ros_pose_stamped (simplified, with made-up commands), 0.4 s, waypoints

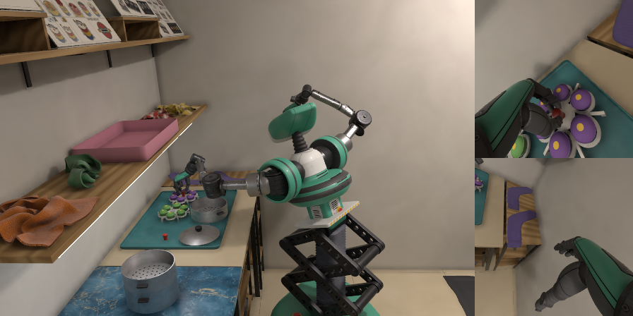R 418 -325 344, 1 0 -100, 100 0 1, 96, tips 15 -12 123, 21 106 124, 4 106 125, -13 107 122, -28 104 102. L 762 221 54, 4 1 -100, -87 -49 -4, 12, tips 15 -32 124, 23 -59 125, 6 -59 125, -10 -43 56, -22 -42 51. Base. Camera -886 1450 885, 67 -68 -31, -73 -68 -8
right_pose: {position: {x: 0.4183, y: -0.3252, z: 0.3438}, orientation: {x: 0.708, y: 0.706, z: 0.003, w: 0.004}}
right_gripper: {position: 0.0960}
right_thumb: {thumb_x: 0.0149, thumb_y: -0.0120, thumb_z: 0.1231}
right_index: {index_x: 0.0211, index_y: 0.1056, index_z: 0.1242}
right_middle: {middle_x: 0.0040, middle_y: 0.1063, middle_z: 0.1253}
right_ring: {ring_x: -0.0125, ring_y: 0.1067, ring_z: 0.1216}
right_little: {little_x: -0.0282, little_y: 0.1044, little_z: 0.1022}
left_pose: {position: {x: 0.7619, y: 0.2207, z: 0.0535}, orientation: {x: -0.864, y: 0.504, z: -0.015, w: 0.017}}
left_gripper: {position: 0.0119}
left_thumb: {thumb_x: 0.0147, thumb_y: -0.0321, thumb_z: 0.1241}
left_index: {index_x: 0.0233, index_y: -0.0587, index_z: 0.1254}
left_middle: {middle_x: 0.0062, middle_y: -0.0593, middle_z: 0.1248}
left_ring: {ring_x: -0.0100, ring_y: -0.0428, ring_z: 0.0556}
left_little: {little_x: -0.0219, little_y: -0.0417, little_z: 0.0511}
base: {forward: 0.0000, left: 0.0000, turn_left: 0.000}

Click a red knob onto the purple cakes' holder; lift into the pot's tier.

right_pose: {position: {x: 0.4181, y: -0.3250, z: 0.3439}, orientation: {x: 0.708, y: 0.706, z: 0.003, w: 0.004}}
left_pose: {position: {x: 0.7614, y: 0.2208, z: 0.0395}, orientation: {x: -0.864, y: 0.504, z: -0.019, w: 0.017}}
left_gripper: {position: 0.0000}
left_thumb: {thumb_x: 0.0178, thumb_y: -0.0552, thumb_z: 0.1151}
left_index: {index_x: 0.0209, index_y: -0.0448, index_z: 0.1197}
left_middle: {middle_x: 0.0058, middle_y: -0.0494, middle_z: 0.1200}
left_ring: {ring_x: -0.0101, ring_y: -0.0431, ring_z: 0.0552}
left_little: {little_x: -0.0212, little_y: -0.0409, little_z: 0.0515}
